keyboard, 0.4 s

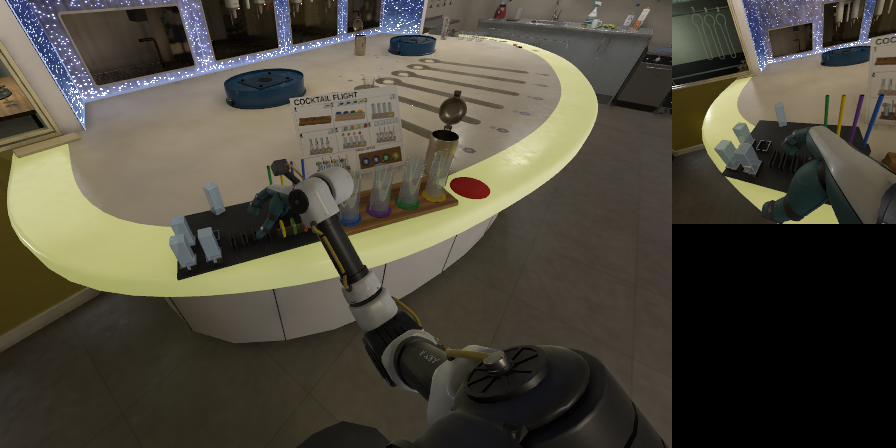R -184 445 506, -66 71 -25, -35 0 94, 77, tips 15 1 125, 23 93 126, 6 93 126, -10 40 66, -21 39 60. Base. Head -35 41. Camera 595, 0 67 74, 100 0 0

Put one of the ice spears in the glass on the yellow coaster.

> d4 r2 s2 x1 B 26 23 0.0
